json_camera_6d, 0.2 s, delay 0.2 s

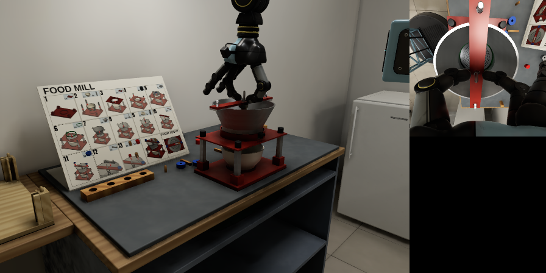R 112 -104 895, -3 95 30, -67 -24 70, 22, tips 0 -26 158, 30 126 156, 0 19 160, -30 128 154. Base. Camera 393, 0 -96 -29
{"arm": {"position": [0.112, -0.104, 0.895], "rotation": [-0.740, 0.175, -0.649, -0.672, -0.241, 0.700], "gripper": 0.022, "thumb": [0.000, -0.026, 0.158], "index": [0.030, 0.126, 0.156], "middle": [0.000, 0.019, 0.160], "ring": [-0.030, 0.128, 0.154]}, "base": [0.000, 0.000, 0.000]}

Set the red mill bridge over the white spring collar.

{"arm": {"position": [0.112, -0.103, 0.895], "rotation": [-0.740, 0.175, -0.650, -0.672, -0.241, 0.700], "gripper": 0.025, "thumb": [0.000, -0.028, 0.158], "index": [0.030, 0.126, 0.156], "middle": [0.000, 0.021, 0.160], "ring": [-0.030, 0.128, 0.153]}, "base": [0.000, 0.000, 0.000]}
